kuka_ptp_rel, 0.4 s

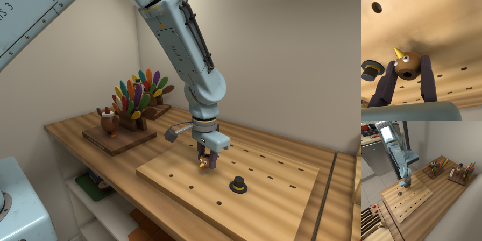R joints 38 45 19 103 -34 42 -1, 529 -216 63, 0 0 -100, 25 97 0, 35. Torso joints 574. Base. Camera 145 -482 363, 69 62 -38, 66 -75 -1

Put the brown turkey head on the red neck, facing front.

PTP_REL {A1 -8.14, A2 -7.06, A3 0.41, A4 7.78, A5 2.70, A6 -1.46, A7 8.73}
GRIP(25.4)
